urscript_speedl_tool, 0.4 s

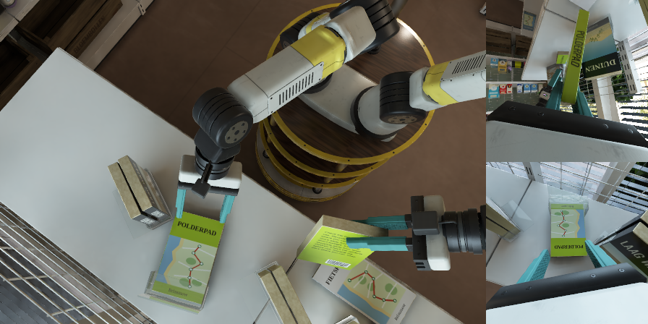R -91 818 92, -21 85 -48, -98 -18 10, 78. L 190 707 42, -87 49 0, -18 -31 -93, 21. Camera 939, -1 97 24, 100 1 0

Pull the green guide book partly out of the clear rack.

speedl(in_tool([0.119, 0.021, 0.194, -0.11, -0.09, 0.96]), a=5) # right
rq_move(75) # right
speedl(in_tool([0.001, 0.002, 0.001, 0.00, 0.00, 0.00]), a=5) # left
rq_move(254) # left
